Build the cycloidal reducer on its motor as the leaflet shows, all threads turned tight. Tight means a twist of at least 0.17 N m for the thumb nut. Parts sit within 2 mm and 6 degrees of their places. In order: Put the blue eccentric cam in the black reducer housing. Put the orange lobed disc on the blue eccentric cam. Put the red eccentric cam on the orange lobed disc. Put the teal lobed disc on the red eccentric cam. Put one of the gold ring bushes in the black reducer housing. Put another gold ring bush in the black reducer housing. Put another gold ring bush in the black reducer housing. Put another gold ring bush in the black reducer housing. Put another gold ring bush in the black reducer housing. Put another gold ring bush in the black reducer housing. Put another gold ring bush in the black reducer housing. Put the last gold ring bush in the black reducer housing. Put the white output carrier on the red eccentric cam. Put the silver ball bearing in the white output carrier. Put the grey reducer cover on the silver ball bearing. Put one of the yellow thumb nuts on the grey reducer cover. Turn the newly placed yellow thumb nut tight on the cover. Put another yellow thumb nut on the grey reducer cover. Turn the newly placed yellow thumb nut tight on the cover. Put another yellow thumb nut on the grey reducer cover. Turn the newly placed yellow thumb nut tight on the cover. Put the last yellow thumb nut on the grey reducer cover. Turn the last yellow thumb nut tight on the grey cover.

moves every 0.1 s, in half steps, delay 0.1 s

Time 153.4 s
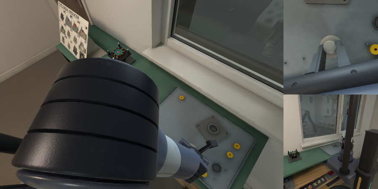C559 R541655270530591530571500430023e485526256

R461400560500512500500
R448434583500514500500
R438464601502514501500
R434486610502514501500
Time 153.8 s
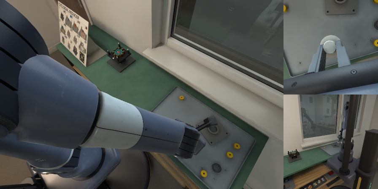C559 R533634282533591527565499424023e462513263

R432496609502514501500
R436500604502514501500
R441500596502514501500
R443500594502514501500
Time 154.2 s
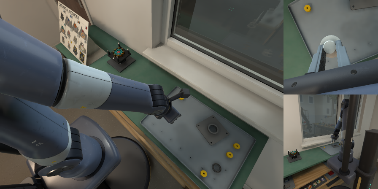C559 R519632306535591523556499417023e452511270

R443500594502512501500
R441500596502512501500
R438500601502514501500
R433502607502514501500
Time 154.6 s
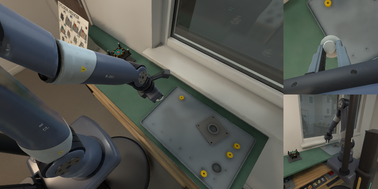C559 R506632326537591520549499413023e448511278

R433502612502516501500
R433500612502516501500
R433500612502514501500
R431500610502514501500
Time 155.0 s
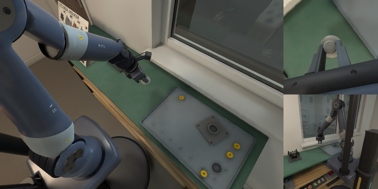C559 R492632351540590516538500408023e445514290

R432500609502514501500
R431500610502514501500
R431500610500514500500
R432498609500514500500
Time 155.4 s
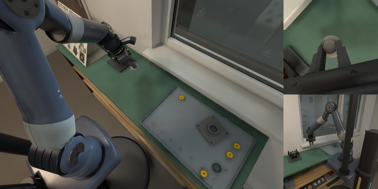C559 R476632375541590512528500404023e440521306

R432498609502514501500
R432500609502514501500
R432502609502514501500
R436506604502512501500
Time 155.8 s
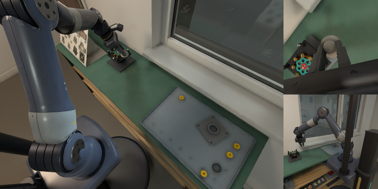C559 R461632399542591507517499401023e434533323

R446514589
R459522567503502499500
R478522536503502499500
R491520513
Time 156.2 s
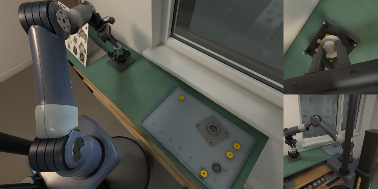C559 R449636419542591504511500401023e428550337

R500514500
R501508498
R501502498
hold
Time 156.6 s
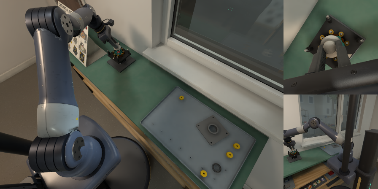C559 R448639421542591505511500401023e427553339

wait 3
R501498496
R502496494
hold
hold
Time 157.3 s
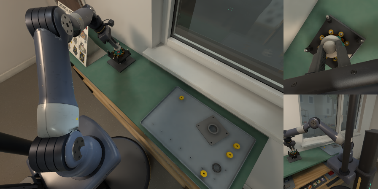C559 R448639420542591505511500401023e427553339

hold
R499510497
R499520497500498500500
R499522497
R499518497
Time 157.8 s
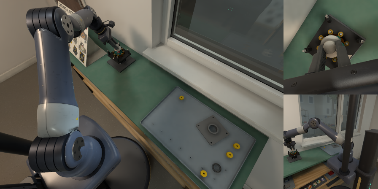C559 R448642420542591505511500401023e427554340

R499518497
R501518498
R501514498
R499510497
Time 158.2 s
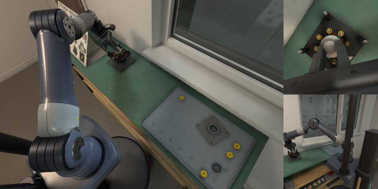C559 R448646420542591505512500401023e427556341

R499504497
hold
hold
R501498498500500500510
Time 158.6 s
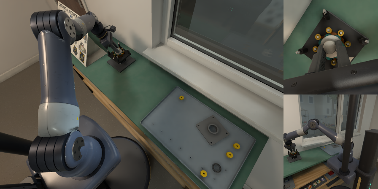C559 R448648420542591505511500401023e427556341

R501498498500500500509
hold
hold
R499490497
R499474497
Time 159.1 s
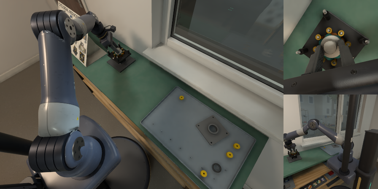C559 R448648420542591505511500401032e427556341

R505458489500500500515
R514446476
R533452452501500503500
R556472422499498504500
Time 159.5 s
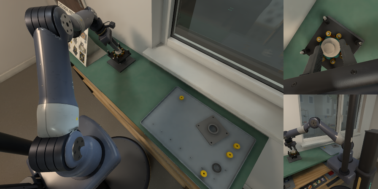C559 R449640418542591505511500401040e428551338

R571492401498496506500
R573504395498496506500
R571508396500496507500
R571512396499494509500
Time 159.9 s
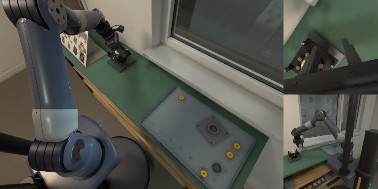C559 R463637399538592505514500401047e436535325

R573512395497494508500
R573512395497494508500
R571512396497496508500
R573512395497496508500
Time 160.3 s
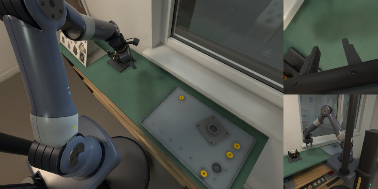C559 R479640377532594506518500402047e445526313

R573512395499496509500
R573512395499494509500
R573512395497494508500
R571512396497496508500
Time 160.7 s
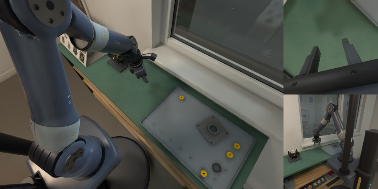C559 R495643355526596507522501402047e454521302

R570512398497496508500
R571512396497494508500
R573512397497494508500
R571512396495494507500
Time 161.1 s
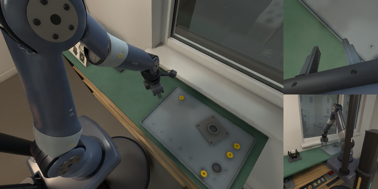C559 R511646332519598506526501403047e463520292

R573512395495494507500
R573512395497496508500
R572512399497496508500
R573512397495494507500
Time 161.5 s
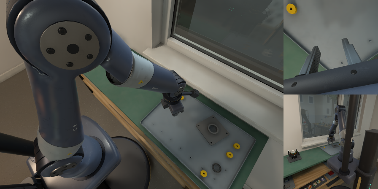C559 R527648310513599505529501404047e474522283

R573512397495494507500
R573512397495494507500
R571512396495494507500
R571510396495496507500
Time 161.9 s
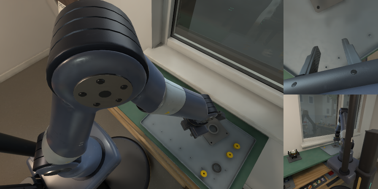C559 R543651287507600503534501406047e486527273

R573512397495496507500
R572516399495494507500
R567522406497496505500
R556528419498498503500
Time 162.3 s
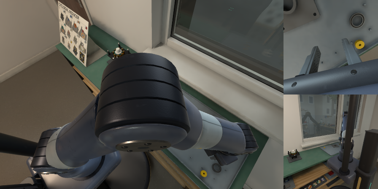C559 R559654264501600501537500407047e497536262

R537530446
R519528472
R505518493
R500506500
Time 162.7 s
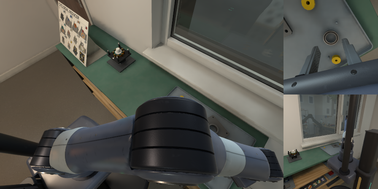C559 R568661252499600500538501408047e505546256

hold
hold
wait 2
R496500502
hold
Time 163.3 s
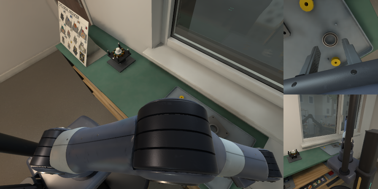C559 R568662252500600500538500408047e505546256

hold
R499498502
hold
R500502500
R500524500
R500544500
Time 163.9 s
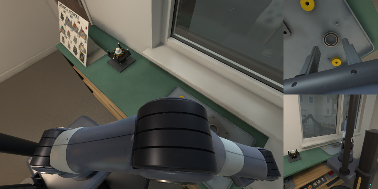C559 R568662252500600500538500408047e505546256

R500538500
R498520499
R498510499
R497508501
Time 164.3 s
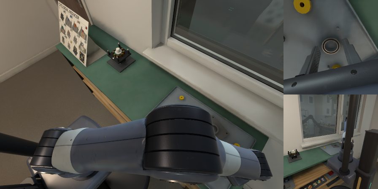C559 R568670252500600500538500408047e508551256

hold
hold
R498498499500500500460
R498498499500500500460
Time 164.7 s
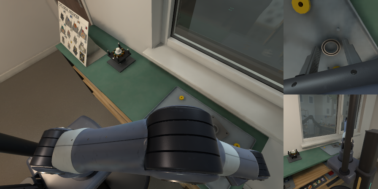C559 R568671252500600500538500408047e508552256

R500498500500500500460
R499498502500500500463
hold
hold
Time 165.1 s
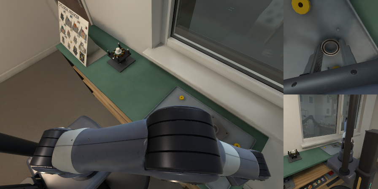C559 R568671252500600500538500408035e509552256

hold
R497478501
R492456509
R471442538
R448444571500498500500
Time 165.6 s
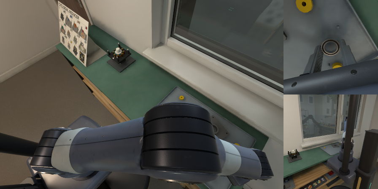C559 R568666253500600500538500408035e506548256

R431454593500494500500
R425470601500494500500
R424480603500494500500
R423482605502492501500
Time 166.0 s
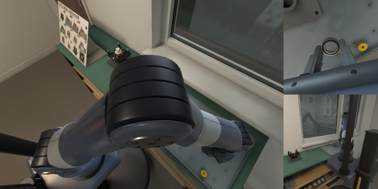C559 R554657272501600500541499409035e496536266

R422482606502492501500
R422482606502494501500
R423482605502494501500
R423482605502492501500
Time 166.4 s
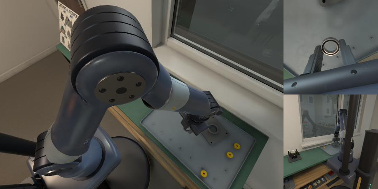C559 R538653295500600500546500411035e486529278

R423482605500492500500
R423482608500494500500
R423482608502494501500
R423482605502492501500
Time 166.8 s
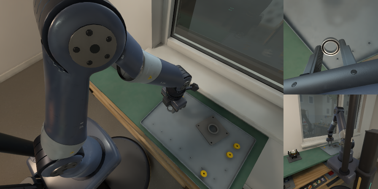C559 R521649318501600499550499414035e475525289

R425482606502492501500
R425482606502494501500
R425482606502494501500
R425482606502494501500
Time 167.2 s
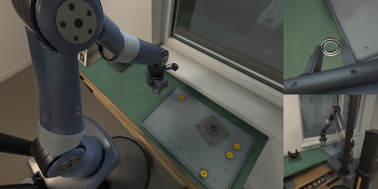C559 R504645341501600500555499416035e465524299

R426482607502492501500
R425480609502492501500
R425482606502494501500
R425482606502494501500
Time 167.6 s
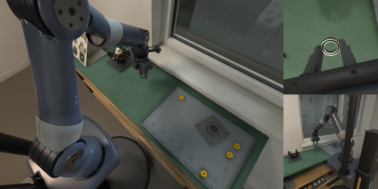C559 R487642365500600500559500419035e457526309

R426482604500492500500
R426480604500492500500
R425480606502494501500
R425482606502494501500
